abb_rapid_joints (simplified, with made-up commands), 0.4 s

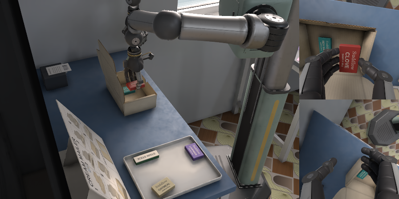R joints 116 53 -128 108 -70 9 -3, 495 -331 968, -1 0 -100, -82 57 0, 59, tips 0 -39 145, 23 37 146, 0 37 146, -23 38 146. L joints 98 3 -112 85 -69 10 103, 515 -26 921, -1 0 -100, -35 94 1, 42, tips 0 30 144, 23 -30 147, 0 -30 146, -23 -30 146. Torso joints 775. Base. Camera 599 1220 1820, -9 -78 -62, -99 11 1
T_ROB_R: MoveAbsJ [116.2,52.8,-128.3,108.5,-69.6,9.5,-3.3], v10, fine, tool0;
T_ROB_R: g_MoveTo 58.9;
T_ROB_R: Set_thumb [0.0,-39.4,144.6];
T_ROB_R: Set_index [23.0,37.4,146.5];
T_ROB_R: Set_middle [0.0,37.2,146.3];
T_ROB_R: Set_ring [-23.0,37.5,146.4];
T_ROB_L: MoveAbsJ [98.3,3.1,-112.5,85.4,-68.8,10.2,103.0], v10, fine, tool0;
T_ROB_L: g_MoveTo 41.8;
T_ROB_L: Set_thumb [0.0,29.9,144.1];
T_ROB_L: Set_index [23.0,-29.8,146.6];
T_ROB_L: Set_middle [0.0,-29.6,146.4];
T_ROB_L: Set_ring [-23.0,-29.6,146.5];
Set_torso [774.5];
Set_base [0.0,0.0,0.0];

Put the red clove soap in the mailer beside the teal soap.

T_ROB_R: MoveAbsJ [116.1,52.8,-128.3,108.5,-69.5,9.4,-3.3], v10, fine, tool0;
T_ROB_R: g_MoveTo 59.6;
T_ROB_R: Set_thumb [0.0,-39.7,144.6];
T_ROB_R: Set_index [23.0,37.8,146.5];
T_ROB_R: Set_middle [0.0,37.6,146.4];
T_ROB_R: Set_ring [-23.0,37.9,146.4];
T_ROB_L: MoveAbsJ [97.7,0.6,-113.4,81.9,-67.7,10.7,101.4], v50, fine, tool0;
T_ROB_L: g_MoveTo 27.2;
T_ROB_L: Set_thumb [0.0,2.9,134.1];
T_ROB_L: Set_index [23.0,-13.8,142.6];
T_ROB_L: Set_middle [0.0,-13.6,142.4];
T_ROB_L: Set_ring [-23.0,-14.5,143.1];
Set_torso [775.5];
Set_base [0.1,0.0,0.0];
